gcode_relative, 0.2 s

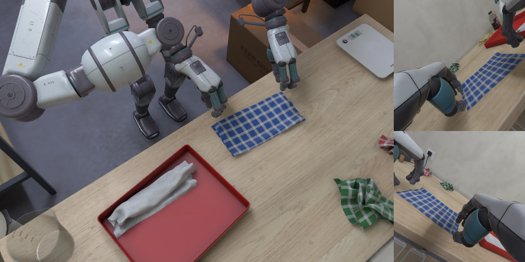R 612 -87 916, 35 1 -94, 94 4 35, 24, tips 22 36 153, 30 80 155, 6 81 154. L 663 152 916, 34 0 -94, -90 30 -32, 25, tips 22 -36 153, 30 -80 155, 6 -81 155. Base. Camera 1067 -472 1790, -41 29 -87, 58 81 0

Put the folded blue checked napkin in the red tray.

T1 G91 G1 X13.6 Y0.2 Z3.0 A0.1 B1.1 C3.0 S36.1
T1 M100 (thumb) 0.0 -6.4 0.3
T1 M100 (index) -0.1 6.8 0.1
T1 M100 (middle) 0.0 7.2 0.1
T2 G91 G1 X-2.1 Y-1.4 Z2.8 A-0.2 B0.7 C-2.5 S35.8
T2 M100 (thumb) 0.1 7.1 0.0
T2 M100 (index) 0.0 -7.0 0.0
T2 M100 (middle) 0.0 -7.0 0.0
